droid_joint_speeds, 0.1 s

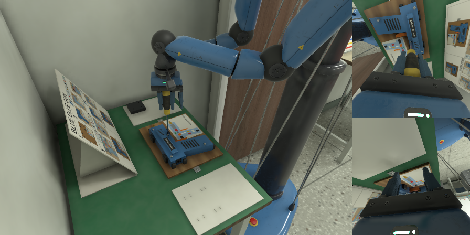R joints 28 -6 82 28 -87 -112, 366 -247 827, 9 49 -87, -98 18 0, 60. L joints -38 20 81 0 -101 -71, 455 -81 968, 0 0 -100, 94 -33 0, 30. Torso joints 832. Base. Camera 660 542 1432, -28 -73 -62, -93 37 -1

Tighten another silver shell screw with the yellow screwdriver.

[0.00, 0.01, -0.01, 0.00, 0.00, 0.00, 0.36, 0.01, 0.01, -0.01, 0.00, 0.00, 2.19, 1.00, 0.000, 0.000, 0.000, 0.00]
